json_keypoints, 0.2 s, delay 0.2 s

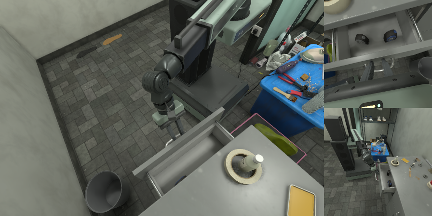R 282 -663 747, 43 -7 -90, -15 -99 0, 28. Camera 439 -821 1351, -42 29 -86, 69 72 -10
{"arm": {"points": [230.3, -655.2, 855.4, 285.2, -639.7, 747.1, 277.9, -686.8, 747.2]}}

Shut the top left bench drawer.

{"arm": {"points": [315.8, -668.9, 855.8, 371.5, -653.5, 748.0, 364.2, -700.6, 748.0]}}
